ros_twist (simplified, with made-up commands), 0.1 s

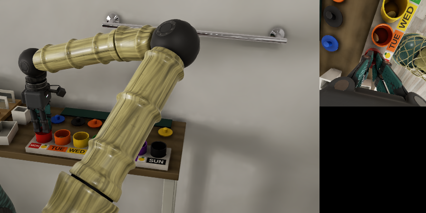R 610 48 72, 1 0 -100, -100 -8 -1, 10. Camera -300 -463 714, 87 11 -49, 16 -99 5

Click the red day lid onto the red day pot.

twist: {linear: {x: 0.000, y: 0.002, z: 0.080}, angular: {x: 0.00, y: 0.00, z: 0.00}}
gripper: {position: 0.000}
